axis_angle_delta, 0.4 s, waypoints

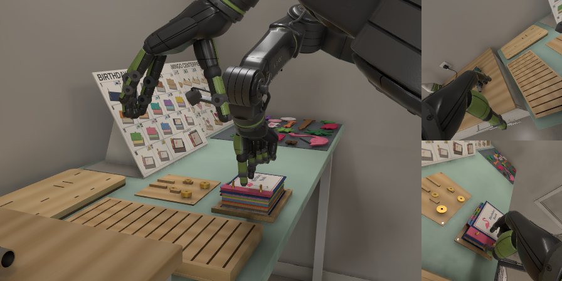R 429 -84 56, 0 1 -100, -9 -100 -1, 19, tips 15 24 124, 15 71 126, 6 43 73, -10 40 64, -21 38 59. L 457 240 240, 0 0 -100, -100 0 0, 96, tips 15 12 123, 21 -106 124, 4 -106 125, -13 -107 122, -28 -104 102. Base. Camera 261 763 331, 27 -93 -23, -96 -29 2

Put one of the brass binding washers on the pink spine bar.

right position: 0.0 0.0 1.3; rotation: -0.20 0.11 -0.97 0.5; gripper: 1.8; thumb: 0.0 0.0 0.0; index: 0.0 -0.1 0.0; middle: 0.0 0.0 0.0; ring: 0.0 0.0 0.1; little: 0.0 0.0 0.1
left position: 0.0 0.0 0.0; rotation: 0.90 -0.43 0.09 0.1
base: 0.0 0.0 0.0
